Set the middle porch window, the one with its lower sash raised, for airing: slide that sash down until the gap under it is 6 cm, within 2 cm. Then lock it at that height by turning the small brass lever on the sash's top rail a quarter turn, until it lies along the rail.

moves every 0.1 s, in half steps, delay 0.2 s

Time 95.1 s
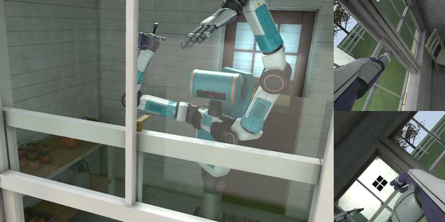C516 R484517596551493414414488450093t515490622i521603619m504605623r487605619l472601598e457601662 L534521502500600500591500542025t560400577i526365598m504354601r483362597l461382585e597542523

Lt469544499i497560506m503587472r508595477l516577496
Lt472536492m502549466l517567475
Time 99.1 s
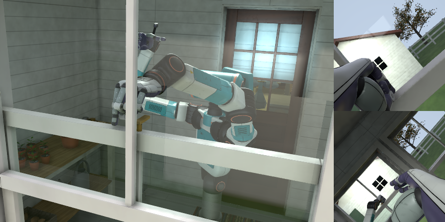C516 R484517596551493414414488450093t515490622i521603619m504605623r487605619l472601598e457601662 L474555417471581449539559570000t522455580i518450619m506464587r491469578l480468571e562563499

L497574495i500505499
L496584491
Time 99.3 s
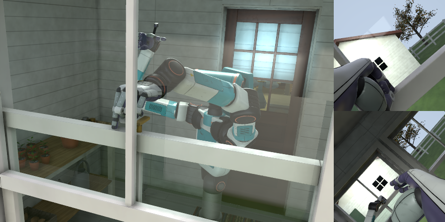C516 R484517596551493414414488450093t515490622i521603619m504605623r487605619l472601598e457601662 L474558418470580448539560570000t522455580i517445621m506464587r491469578l480468571e565563498

L496588491i501508498
L499584494i501505498
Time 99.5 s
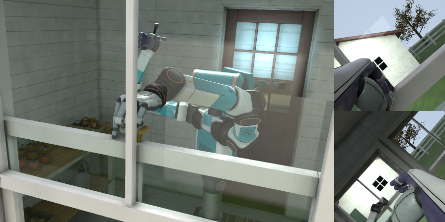C516 R485517596551493414414488450093t515490622i521603619m504605623r487605619l472601598e457601662 L474565418470580448539560570000t522455580i517445621m506464587r491469578l480468571e568565496

L500572496i501506498
L497558495
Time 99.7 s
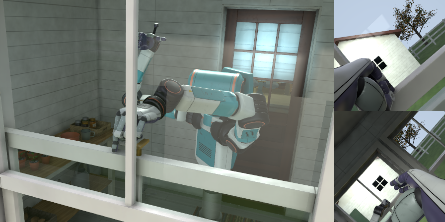C516 R484517596551493414414488450093t515490622i521603619m504605623r487605619l472601598e457601662 L474573418470580448539560570000t522455580i517447620m506464587r491469578l480468571e571566494

L497538495i501507498
hold
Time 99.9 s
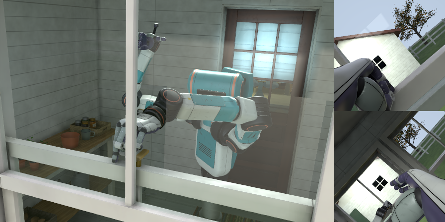C516 R484517596551493414414488450093t515490622i521603619m504605623r487605619l472601598e457601662 L474579418470580448539560570000t522455580i517447620m506464587r491469578l480468571e573568493

Li501506498
Li501507498
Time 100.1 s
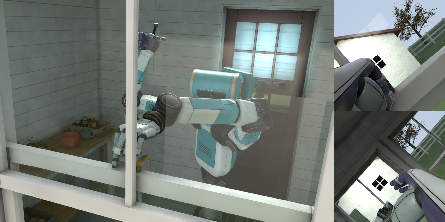C516 R484517596551493414414488450093t515490622i521603619m504605623r487605619l472601598e457601662 L474581417470580448539560570000t522455580i517448620m506464587r491469578l480468571e573569492

L502506499
L505494502505500496500
L511480506510500493500i501507497
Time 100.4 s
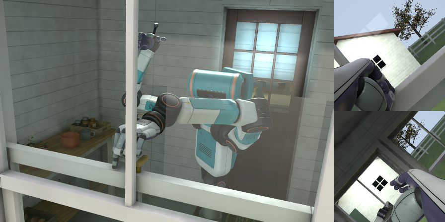C516 R484517596551493414414488450093t515490622i521603619m504605623r487605619l472601598e457601662 L474581417470580448539560570000t522455580i517449620m506464587r491469578l480468571e573569492

L526478512512500492500
L540482519510500493500i500499500
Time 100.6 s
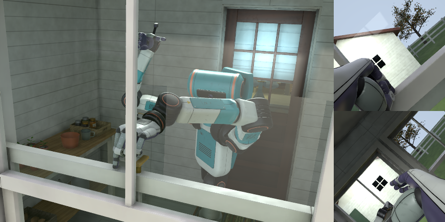C516 R484517596551493414414488450093t515490622i521603619m504605623r487605619l472601598e457601662 L474581417471581450540558571000t522455580i518451619m506464587r491469578l480468571e573569492

L545490516510498493500i499496502
L546498509511498495500i499495502
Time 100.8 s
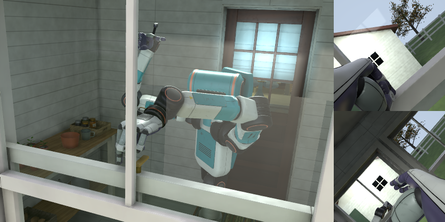C516 R484517596551493414414488450093t515490622i521603619m504605623r487605619l472601598e457601662 L477578419474584453541554574000t522455580i519455617m506464587r491469578l480468571e574568493

L540502501
L535500495
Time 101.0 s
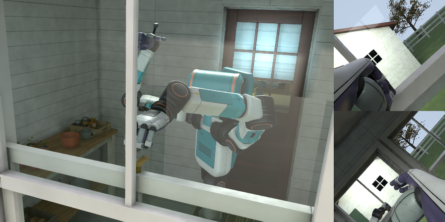C516 R484517596551493414414488450093t515490622i521603619m504605623r487605619l472601598e457601662 L482577421476587456542550576000t522455580i518453618m506464587r491469578l480468571e578567493

L532498489
L536498483
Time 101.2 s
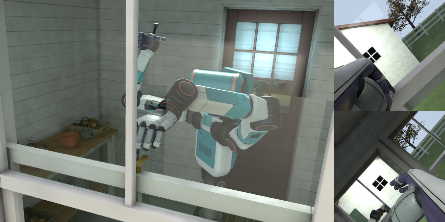C516 R484517596551493414414488450093t515490622i521603619m504605623r487605619l472601598e457601662 L486578421477588459542547577000t522455580i518450619m506464587r491469578l480468571e582568492

L536500479
L534500473
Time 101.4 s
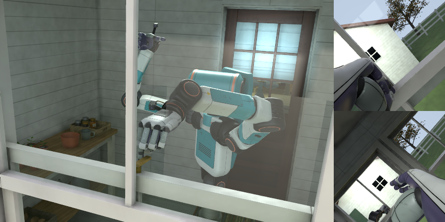C516 R484517596551493414414488450093t515490622i521603619m504605623r487605619l472601598e457601662 L489578421477588459543547577000t522455580i518451619m506464587r491469578l480468571e585569492

L525500468
L512500465i499496501
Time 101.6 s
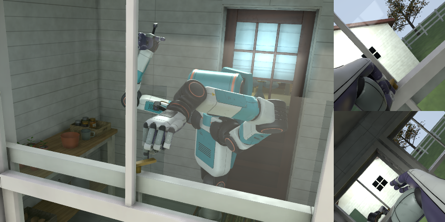C516 R484517596551493414414488450093t515490622i521603619m504605623r487605619l472601598e457601662 L492577419477588459543547577000t522455580i518452619m506464587r491469578l480468571e587570491

L504502467i499495502
L502502472i499494502
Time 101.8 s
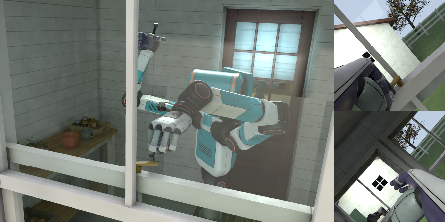C516 R484517596551493414414488450093t515490622i521603619m504605623r487605619l472601598e457601662 L495577416477588459543547577000t522455580i518454618m506464587r491469578l480468571e588571491

L502502481i499493502
hold
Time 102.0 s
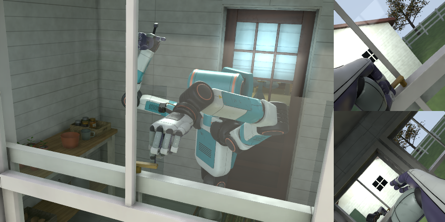C516 R484517596551493414414488450093t515490622i521603619m504605623r487605619l472601598e457601662 L495577413477588459543547577000t522455580i518454618m506464587r491469578l480468571e586571490

hold
L501502493i498491503
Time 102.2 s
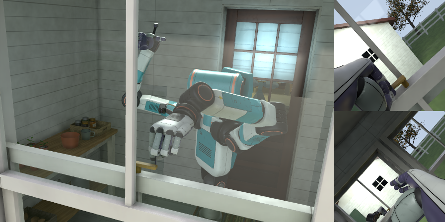C516 R484517596551493414414488450093t515490622i521603619m504605623r487605619l472601598e457601662 L495577412477588459543547577000t522455580i519456617m506464587r491469578l480468571e586571490

L504500505i498490504
L511496519i498489504
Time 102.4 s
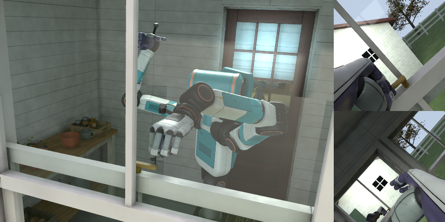C516 R484517596551493414414488450093t515490622i521603619m504605623r487605619l472601598e457601662 L495577412477588459543547577000t522455580i519456617m506464587r491469578l480468571e586571490

L519490540502500499500i498489503
L527486558i499496501
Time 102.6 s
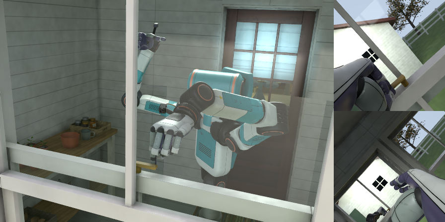C516 R484517596551493414414488450093t515490622i521603619m504605623r487605619l472601598e457601662 L496577413477588459543547577000t522455580i518451619m506464587r491469578l480468571e587571490

L536482572502500499500i500503499
L543482573i501506498
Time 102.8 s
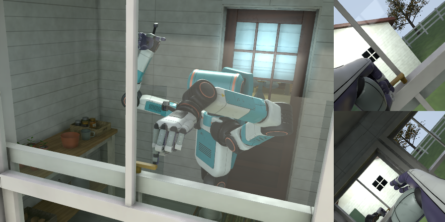C516 R484517595551493414414488450093t515490622i521603619m504605623r487605619l472601598e457601662 L498576418477589459543547577000t522455580i517445621m506464587r491469578l480468571e590571491

L549480572503500496500
L553480570
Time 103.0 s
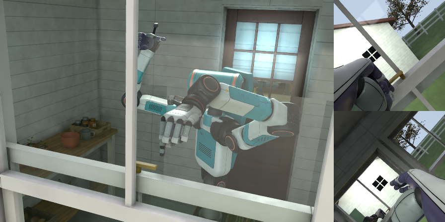C516 R484517596551493414414488450093t515490622i521603619m504605623r487605619l472601598e457601662 L502574427477589459543547577000t522455580i517446620m506464587r491469578l480468571e596571491

L550480565504500498500i500501500
L544482557
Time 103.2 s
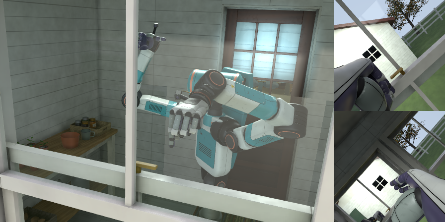C516 R484517595551493414414488450093t515490622i521603619m504605623r487605619l472601598e457601662 L508572435478589460543546578000t522455580i518450619m506464587r491469578l480468571e602573492

L533486542
L522492527
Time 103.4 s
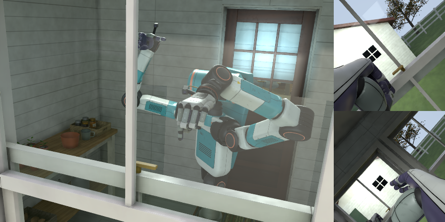C516 R484517596551493414414488450093t515490622i521603619m504605623r487605619l472601598e457601662 L513570442478589461543545578000t522455580i518450619m506464587r491469578l480468571e608574493

L511496515
hold
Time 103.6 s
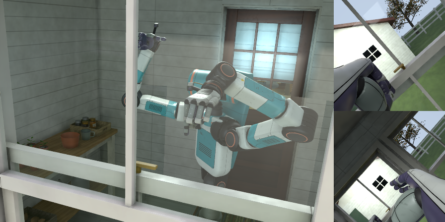C516 R484517596551493414414488450093t515490622i521603619m504605623r487605619l472601598e457601662 L517569446478589461543545578000t522455580i518450619m506464587r491469578l480468571e611575493

L501498502502500499500
hold
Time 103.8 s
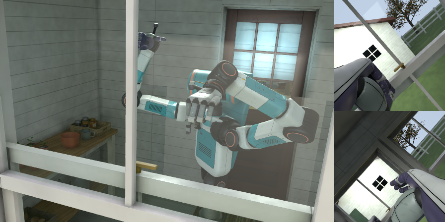C516 R484517596551493414414488450093t515490622i521603619m504605623r487605619l472601598e457601662 L517569447478589461543545578000t522455580i518450619m506464587r491469578l480468571e612576493

hold
L500500500
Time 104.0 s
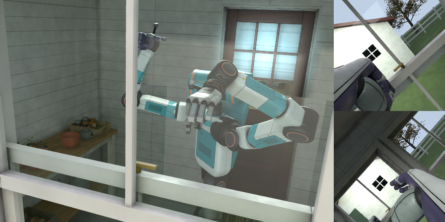C516 R484517596551493414414488450093t515490622i521603619m504605623r487605619l472601598e457601662 L517568447478590462544544579000t522455580i518450619m506464587r491469578l480468571e612576493

Lt499501507i499492502m500498503r500500501
Lt497510526i498475504m499490517r499496514l500499505
Lt495534541i501461503m498463533r497477535l497488523
Lt494551534i502458498m498443531r497451542l493461534
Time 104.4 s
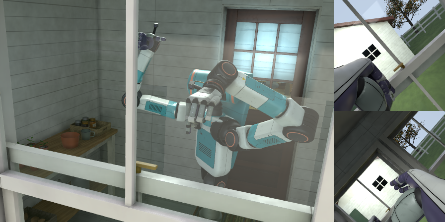C516 R484517596551493414414488450093t515490622i521603619m504605623r487605619l472601598e457601662 L517569447478590462544544579000t522455581i517449620m506464588r491469578l480468571e611575493

Li504470496m499450519r498438528l493442524
Li504483496m500469504r499447508l495443505
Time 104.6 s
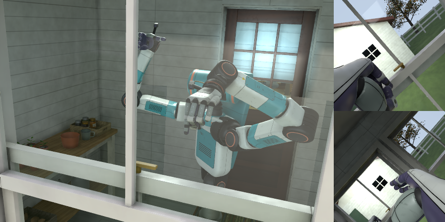C516 R484517596551493414414488450093t515490622i521603619m504605623r487605619l472601598e457601662 L517569447478590462544544579008t519463605i516428623m505453605r490464594l479466579e611575493

Lt499511499m500483499r500474499l498466495
Lm500490499r500488497l499485494
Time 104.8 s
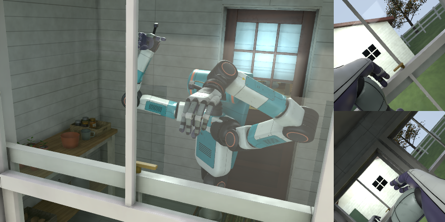C516 R484517596551493414414488450093t515490622i521603619m504605623r487605619l472601598e457601662 L517569447478590462544544579075t516499623i519403621m504413623r488426622l474434605e611575493

Lr500494498
Ll500498499
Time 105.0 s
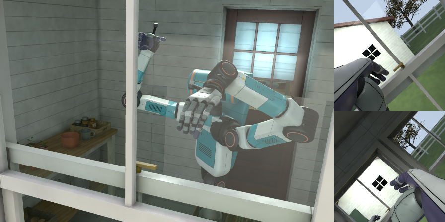C516 R484517596551493414414488450093t515490622i521603619m504605623r487605619l472601598e457601662 L517569447478590462544544579092t515506622i521397619m504401623r488400621l472404601e611575493

Lm500499500
hold
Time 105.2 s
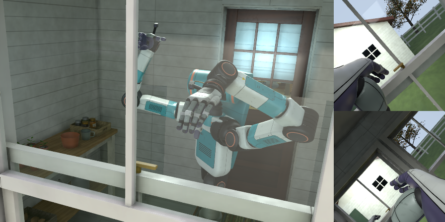C516 R484517596551493414414488450093t515490622i521603619m504605623r487605619l472601598e457601662 L517569447478590462544544579093t515509622i521397619m504396623r488397620l472399599e611575493

hold
hold
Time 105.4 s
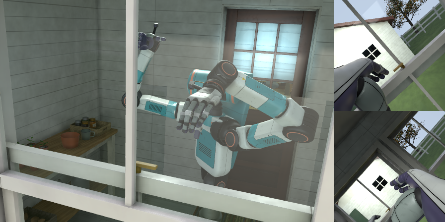C516 R484517596551493414414488450093t515490622i521603619m504605623r487605619l472601598e457601662 L517569447478590462544544579093t514509622i521397619m504395623r487394619l472399599e611575493

hold
hold
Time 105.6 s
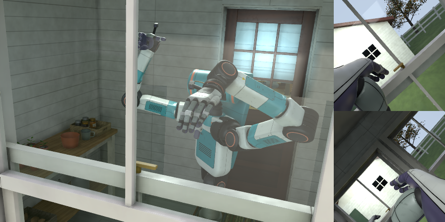C516 R484517596551493414414488450093t515490622i521603619m504605623r487605619l472601598e457601662 L517569447478590462544544579093t514509622i521396619m504395623r487394619l472399599e611575493

hold
hold
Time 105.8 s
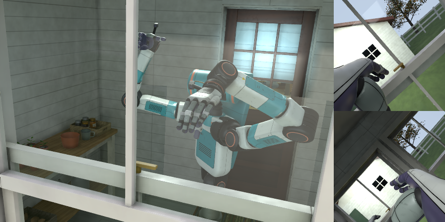C516 R484517596551493414414488450093t515490622i521603619m504605623r487605619l472601598e457601662 L517569447478590462544544579093t514509622i521396619m504395623r487394619l472399599e611575493

hold
hold
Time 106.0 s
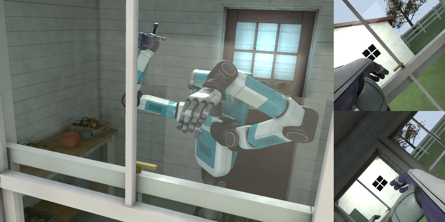C516 R484517596551493414414488450093t515490622i521603619m504605623r487605619l472601598e457601662 L517569447478590462544544579093t514509622i521396619m504395623r487394619l472399599e611575493

done
